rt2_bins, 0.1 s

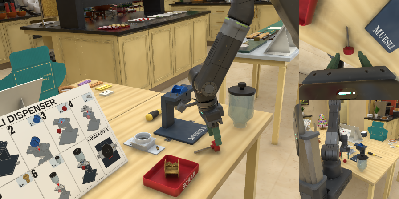R 426 79 817, -19 -11 -98, 48 -88 0, 59. Base. Camera 281 1008 1325, 35 -86 -36, -93 -36 -6

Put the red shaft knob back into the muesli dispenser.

0 127 128 120 129 128 127 118 128 128 128
